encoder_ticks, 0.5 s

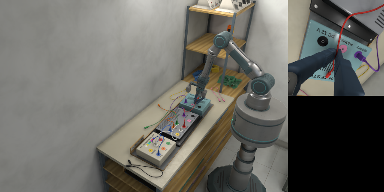R joints 25 50 120 -100 -2 173, 478 -197 91, 17 -4 -98, 97 -14 18, 2. Torso joints 338. Base. Camera 360 1611 1325, 26 -79 -55, -95 -30 -2
2329,2611,3412,914,2027,4022,2,338,0,0,2048

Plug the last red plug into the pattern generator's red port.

2328,2619,3408,946,2021,3992,15,338,0,0,2048
